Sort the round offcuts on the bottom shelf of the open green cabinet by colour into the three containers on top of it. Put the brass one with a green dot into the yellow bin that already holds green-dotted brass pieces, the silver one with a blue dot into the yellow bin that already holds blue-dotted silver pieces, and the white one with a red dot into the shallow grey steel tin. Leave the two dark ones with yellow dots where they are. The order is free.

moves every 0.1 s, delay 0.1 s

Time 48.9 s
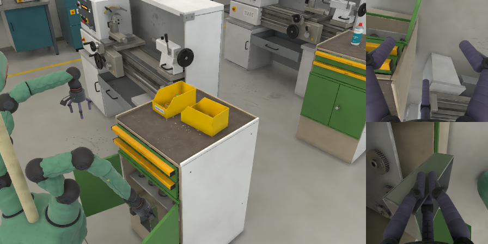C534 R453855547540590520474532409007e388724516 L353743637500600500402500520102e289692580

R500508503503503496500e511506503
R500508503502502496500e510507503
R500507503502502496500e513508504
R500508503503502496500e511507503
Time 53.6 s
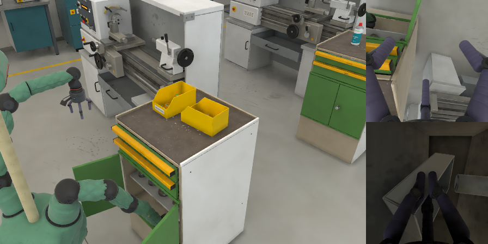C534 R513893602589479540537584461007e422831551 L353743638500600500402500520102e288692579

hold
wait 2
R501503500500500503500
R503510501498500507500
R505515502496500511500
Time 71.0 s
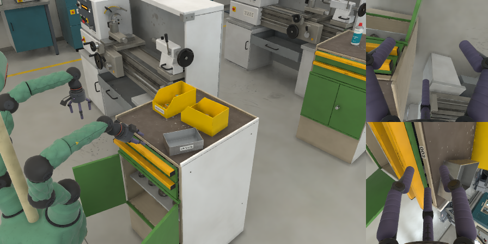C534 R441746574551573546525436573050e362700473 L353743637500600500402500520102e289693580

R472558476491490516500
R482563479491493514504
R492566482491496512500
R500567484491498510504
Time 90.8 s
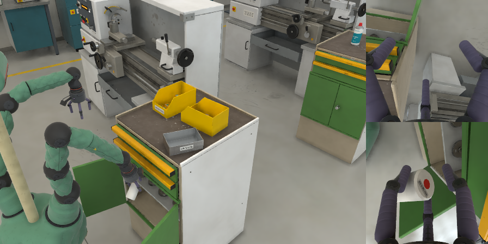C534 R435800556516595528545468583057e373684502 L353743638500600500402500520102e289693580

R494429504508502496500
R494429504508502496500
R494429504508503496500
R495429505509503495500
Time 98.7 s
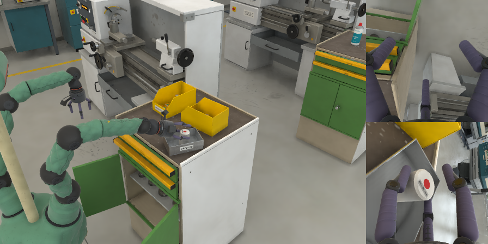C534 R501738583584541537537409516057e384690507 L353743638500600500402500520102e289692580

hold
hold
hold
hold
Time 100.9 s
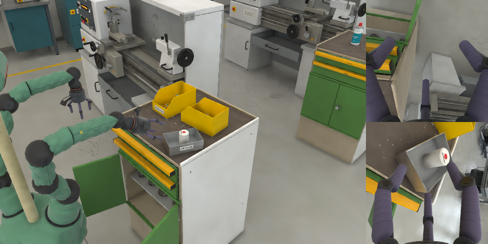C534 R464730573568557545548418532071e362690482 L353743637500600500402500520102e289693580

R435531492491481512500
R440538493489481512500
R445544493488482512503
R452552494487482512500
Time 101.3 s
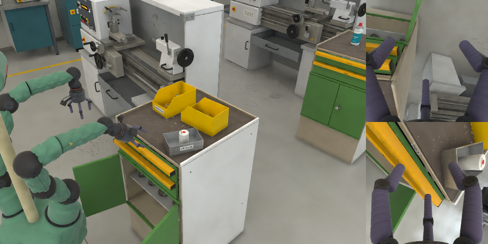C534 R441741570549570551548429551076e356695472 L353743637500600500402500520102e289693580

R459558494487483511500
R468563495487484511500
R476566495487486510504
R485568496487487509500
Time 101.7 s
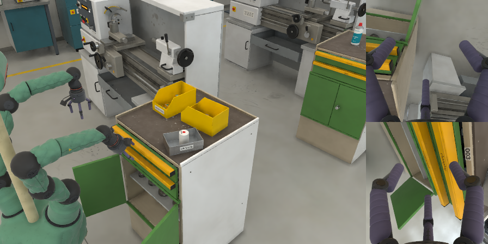C534 R427761568529583547544445571079e354694474 L353743637500600500402500520102e289693580

R491568497488489508500
R495569498489490508500
R497568499490491507503
R497568501493493506500
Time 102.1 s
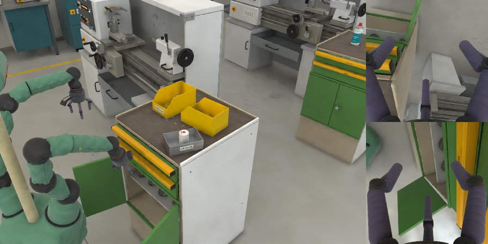C534 R423785568513592537537461584083e363689488 L353743638500600500402500520102e289693580

R497567504495495504500
R496567506497497503500
R495567509
R494566512501501500500
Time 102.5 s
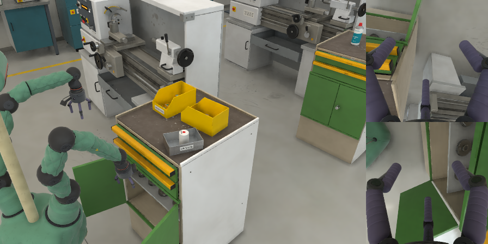C534 R422810569504595530533470590086e381689504 L353743637500600500402500520102e289692580

R494563514502504498503
R495552514503505497500e534531533
R495540513504505496500e510534519
R495531512504505496500e492536507
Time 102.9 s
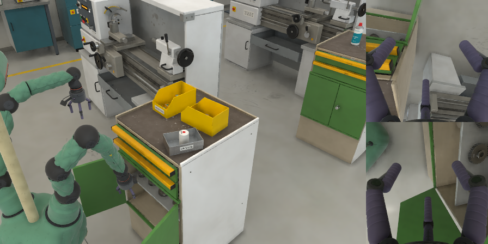C534 R420833574504595531536470588086e399698519 L353743638500600500402500520102e289692579

R495527510504505496500e481537500
R497519507
R498509504
hold
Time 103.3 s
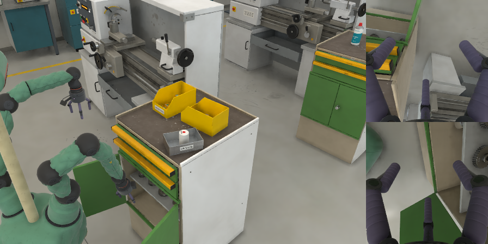C534 R419845577510593535539465585089e395710520 L353743637500600500402500520102e289692580

hold
Re495504498
Re491505496
Re487508494
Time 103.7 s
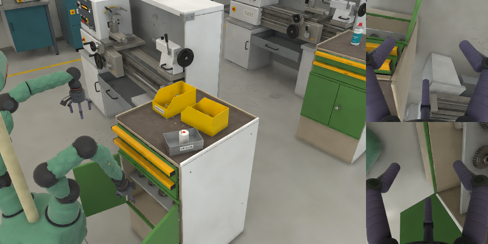C534 R419845578510593535539464585089e392712519 L353743638500600500402500520102e289692580

Re485509493
Re483510492
Re484511493
R499502500501501500500
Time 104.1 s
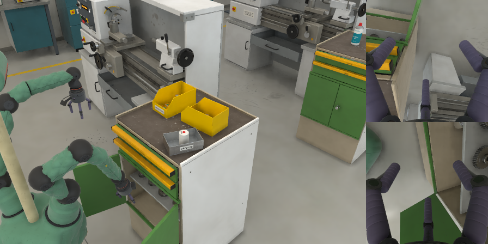C534 R419845578510593535539464585089e387715517 L353743637500600500402500520102e289692580

R498507503502502499500
R497511504502503499500
R497512506503503498500
R497512505503503498500
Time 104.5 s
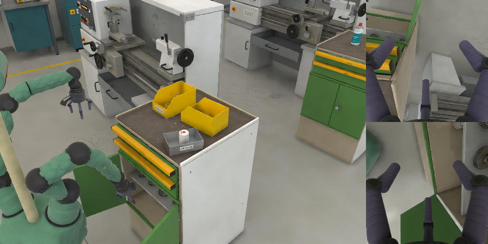C534 R419847579512593536541462583089e386718517 L353743638500600500402500520102e289692580

R498512505503503498500e499514504
R497512506503503498500
R496511507504503498500
R496512506503503498500e510509509
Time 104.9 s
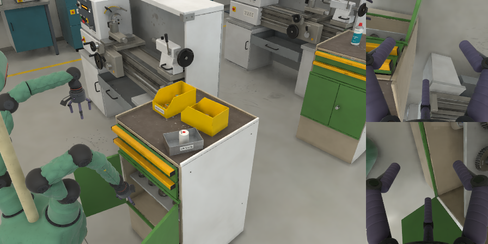C534 R418852581515591539543459580089e386722518 L353743638500600500402500520102e289692580

R497521508504505496500e520514519
R496531513506508495500e529522529
R493538517509509494503e535531537
R492539519510510493500e535537542
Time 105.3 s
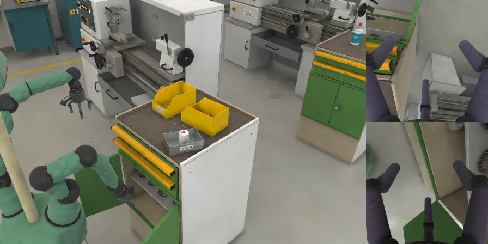C534 R417860585521588542546453576089e391727524 L353743637500600500402500520102e289692580

R492539519511509493500e532543542
R492539519511509492500e524550541
R492539519511509492500e519555541
R492538519510509492500e511557539
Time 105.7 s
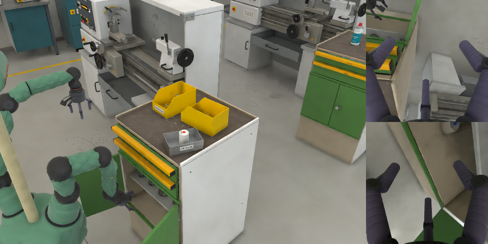C534 R415875591532581549550441564092e403741538 L353743638500600500402500520102e289692579

R493538519510509492500e505560537
R496538522510509491500e498562535
R499539524510509491500
R503538527509509490500
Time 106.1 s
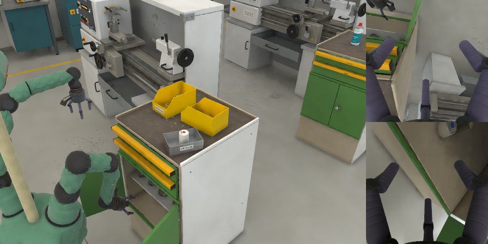C534 R413889599546571554550430551092e405762552 L353743638500600500402500520102e289692579

R510535530508510490500
R516532534507510489500
R525528539507509490500e489552526
R533524543506508490500e495548527
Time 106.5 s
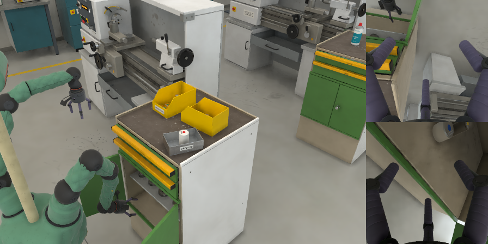C534 R416902609560559554546419537092e400783561 L353743638500600500402500520102e289693579

R542517546505506491500
R548510547504504492500
R549503544504503493500
R546500540504501495500
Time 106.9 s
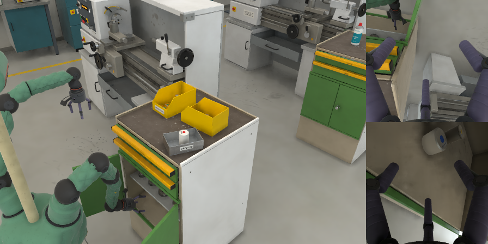C534 R429910625571548552539412528092e399798569 L353743638500600500402500520102e289693579

R534499529503500497500
R519498516
hold
hold
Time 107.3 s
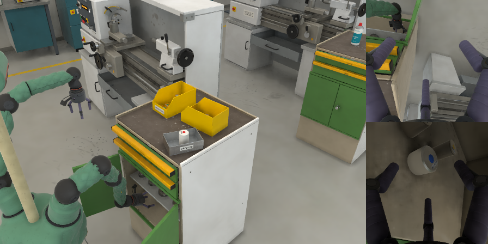C534 R442911636574543553535410525092e401804572 L353743638500600500402500520102e289693579

hold
hold
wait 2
R501498501
hold
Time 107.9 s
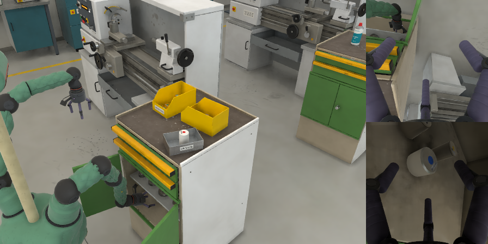C534 R443911636573543553535410525092e401804572 L353743638500600500402500520102e289693579

hold
hold
R509501506498500502500
R518505512496500505500
R524506517496500506500
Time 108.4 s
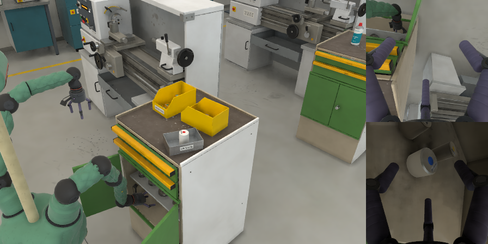C534 R443911637573543553535410525092e402804572 L353743637500600500402500520102e289693579

R523505516496500505500
R521503515
R520501514
R518500513
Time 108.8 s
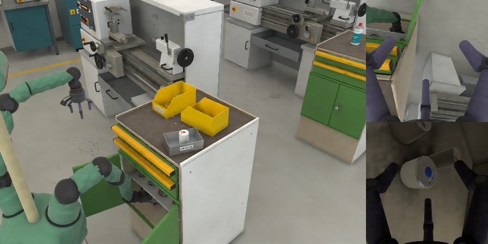C534 R452914643571550550540413529092e405805574 L353743638500600500402500520102e289693579

R516499511
R510498507
hold
hold
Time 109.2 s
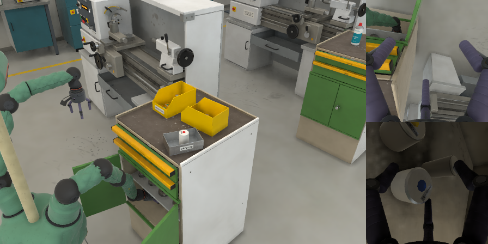C534 R458915647571550550541413529092e406807575 L353743638500600500402500520102e288693579

R499498500500500500460
R499498500500500500460
R499498500500500500460
hold
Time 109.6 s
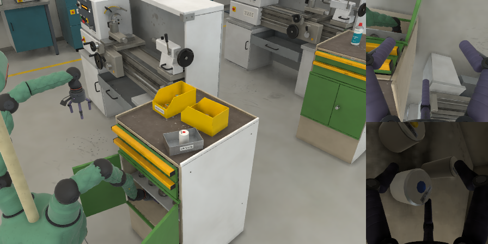C534 R458915647570550550541414529090e406807575 L353743638500600500402500520102e288693579

R500498499501500500460
R500498499500500500460
R500498499500500500460
R500498500500500500460
hold
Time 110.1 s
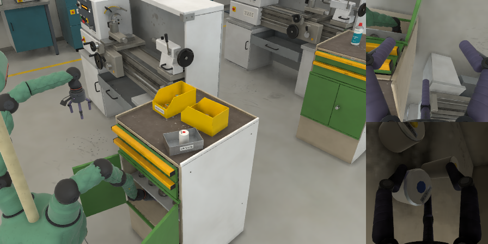C534 R458915647570550550541414529069e406807575 L353743638500600500402500520102e288693579

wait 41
R499497499
R496494497
R492490494
R488488491
R486489490
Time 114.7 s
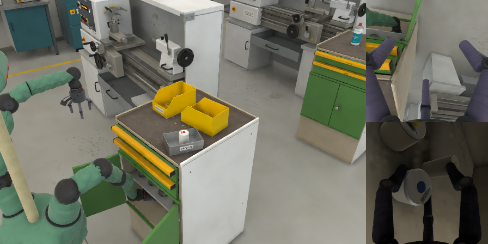C534 R457914646570551550541414529069e406806575 L353743638500600500402500520102e288693579

R488493492
hold
hold
hold
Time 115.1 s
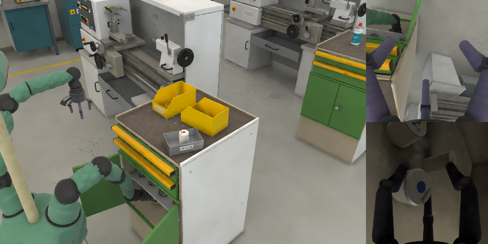C534 R453912644570550550541414529069e405802574 L353743638500600500402500520102e288693579

hold
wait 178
Re506499506
Re511496510
Re514495512
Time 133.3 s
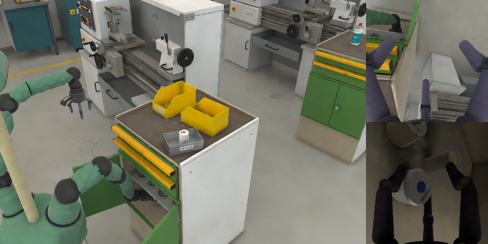C534 R453912644570550550541414529069e406802575 L353743638500600500402500520102e288693579

Re513495511
Re512497511
Re512496511
Re511497510
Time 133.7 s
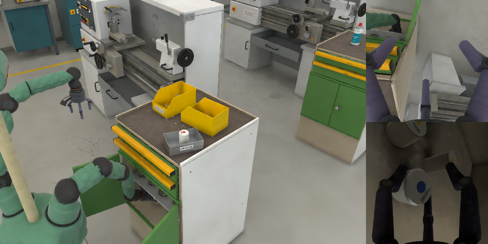C534 R453912644570550550541414529069e411800579 L353743638500600500402500520102e288692579

Re511498510
R493497494
R479496484
R464495473500500501500
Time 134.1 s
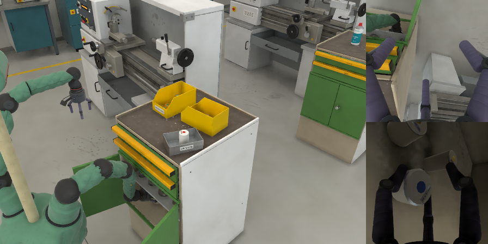C534 R452912643570550550541414529069e414799582 L353743638500600500402500520102e288692579

R454494464498499503500e499486502
R451492459496498506500e501479500
R452486456495495510500
R456478455494493512500
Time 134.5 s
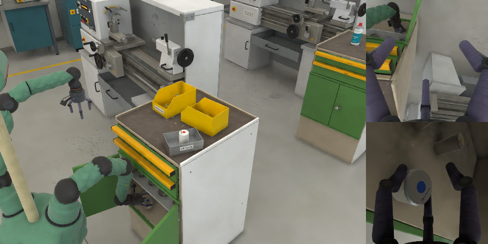C534 R436910630567555550545417533069e414794582 L353743638500600500402500520102e288692579

R462469455493490513500
R468460457492488513500
R476452460492487513500
R483446463491486512500
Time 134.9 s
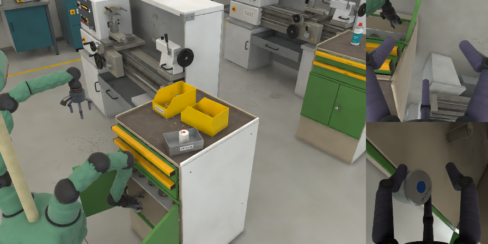C534 R423899615550569552552428545069e419777576 L353743638500600500402500520102e288692579

R489441467491485511500
R493439469490485510500
R495438470489485509500
R496438470489485508500
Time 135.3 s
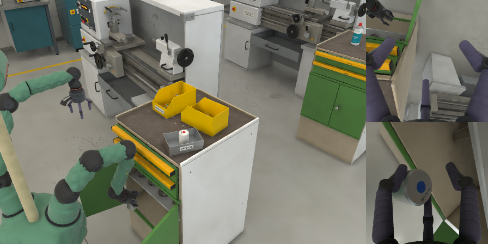C534 R420879603531581550552441562069e426751564 L353743637500600500402500520102e288692579

R496437470489485507500
R497437471489486507500
R497437472489486506500
R498436472491487505500
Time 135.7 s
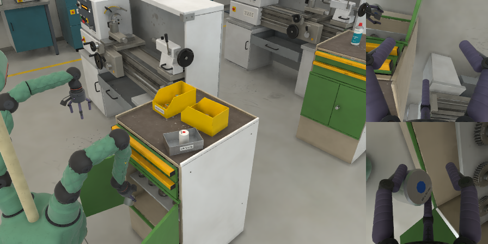C534 R418858593515589543544455578069e422723548 L353743637500600500402500520102e288692579

R498435473493489504500
R499443477495491503500
R499460485
R500476491498497501500
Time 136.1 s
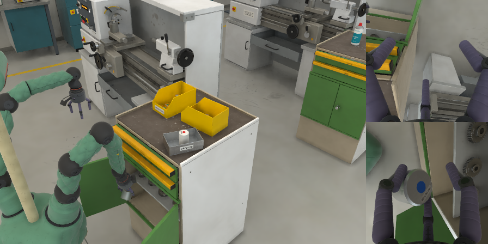C534 R418837584506593537535463586069e410701530 L353743637500600500402500520102e289692580

R501484494
R501486495499499500500e497490494
R500486495499499500500e499489495
R500486495e500489496
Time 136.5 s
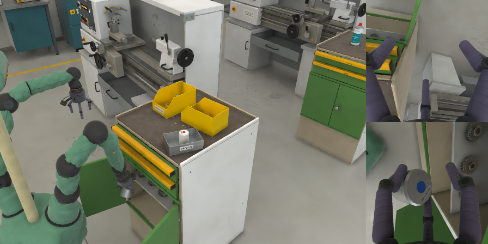C534 R418832582505593536534464587069e405696525 L353743638500600500402500520102e289692580

R500487495500499500500e499489495
R499487495500499500500e499491495
R498488496
R499487496500499500500
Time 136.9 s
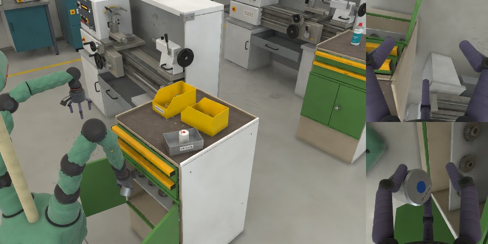C534 R418828581505593536533465588069e405692523 L353743638500600500402500520102e289692579

R500482493
R501465487499499498500
R502448483499500497500e445485452
R503436480499502495500e431487440
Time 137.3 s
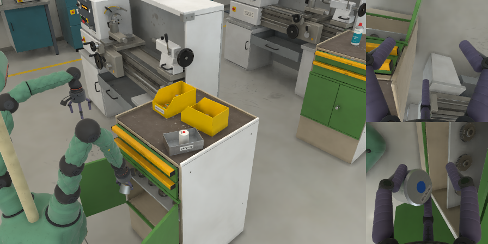C534 R418821579504593537531463588069e400689518 L353743638500600500402500520102e289692580

R506427478500504493500e422494432
R506425480503506493500e422503432
R506428484507507493500e429512440
R505435488509507494500e440517451
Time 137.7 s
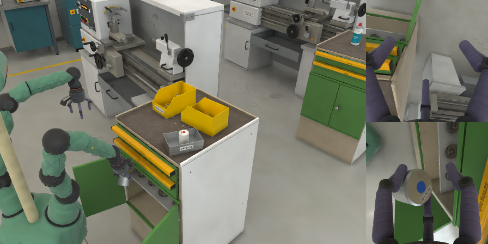C534 R420797572513591538533459585069e375686497 L353743637500600500402500520102e289692580

R504444490509506495500e451517462
R502463494506504497500
R500481497
hold
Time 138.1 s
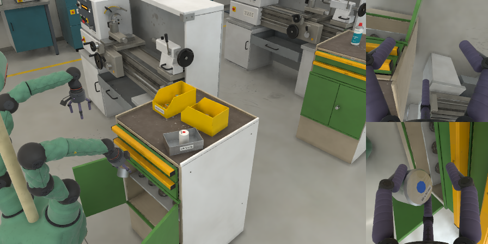C534 R421781569521587545536450579069e357691482 L353743637500600500402500520102e289693580

hold
hold
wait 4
R499495499 L499496499
R499491499e499493501 L499492499e500495500
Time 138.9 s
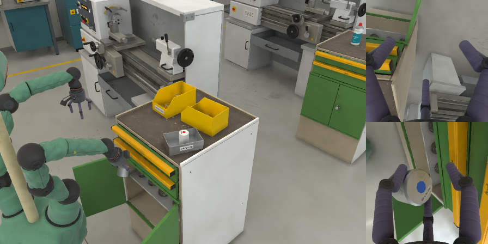C534 R421780570521586546536450579069e356692481 L353743638500600500402500520102e289693580

R499485499e499487501 L499486499e500488500
R499479498e500480501 L498481499e500482500
R499476498e501477500 L498477499e500478501
R499472499e501475499 L499473500e501476501
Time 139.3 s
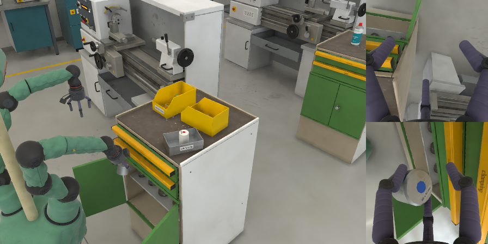C534 R421776569521586546536450579069e356688481 L353739637500600500402500520102e289689579

R499467499e500474498 L499468499e501474501
R499464499e500473497 L498466499e501473500
R499466499e500472498 L498467499e501473500
R499468499e501472499 L499468499e501472501
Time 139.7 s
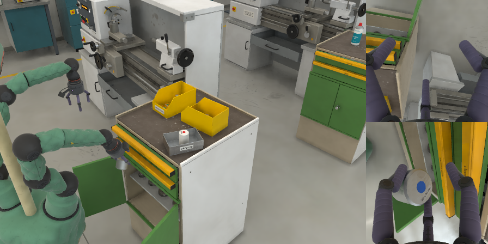C534 R421766569521586546536450579069e356679480 L353729638500600500402500520102e289680580

R499470499e501472500 L499471499e501473501
R499471499e500472500 L499472499e500473501
R499471499e500472500 L498472499e500473500
R499470499e500472500 L498471499e500473501
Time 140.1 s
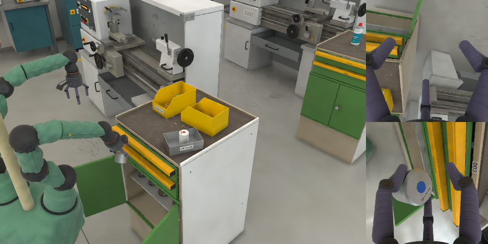C534 R421756569521586546536450579069e356670480 L353719638500600500402500520102e289670580

R499470499e501472500 L499471499e500473501
R498470499e501473499 L499471499e500473501
R498472499e501472500 L499473499e500474501
R499471499e500472500 L499472499e500473501
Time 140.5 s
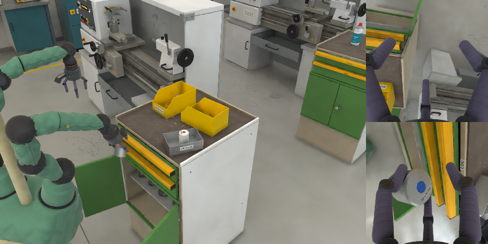C534 R421746569521586546536450579069e356660480 L353709638500600500402500520102e289660580

R499470499e501471501 L498471499e500473501
R499470499e500472500 L498471499e500473501
R498469499e500472500 L498470499e500473501
R499469499e500472500 L499470499e500472501
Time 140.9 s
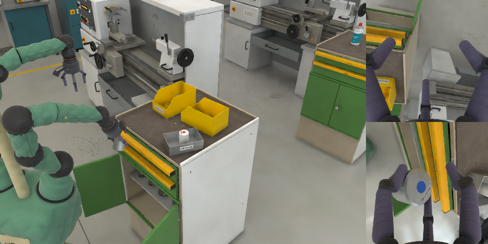C534 R421736570521586546536450579069e356650480 L353700638500600500402500520102e289651580

R499469498e500471500 L499470499e500472501
R499469498e501471500 L499471499e501473501
R498471499e501472500 L498472499e500474501
R498471499e501472500 L498472499e500473501
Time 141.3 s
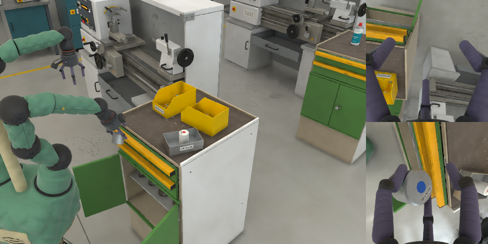C534 R421726569521586546536450579069e356640480 L353689638500600500402500520102e289641580

R499470499e501472500 L498471499e500473501
R499470499e500472501 L499471499e500473501
R499471499e501472501 L499472499e500473501
R499474499e501471502 L499475499e500473501
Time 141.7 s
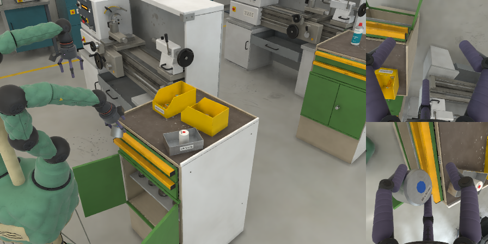C534 R421717570521586546536450579069e356630480 L353680638500600500402500520102e289631580

R499477498e501472503 L498478499e499474501
R498482498e501479503 L498483499e499480501
R498487499e501488500 L498488499e499488501
Re502494499
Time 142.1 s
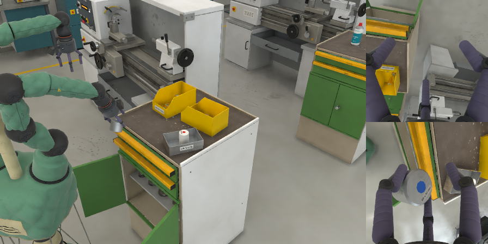C534 R421709569521586546536450579069e356621481 L353672638500600500402500520102e289622580

R499495499
hold
hold
hold
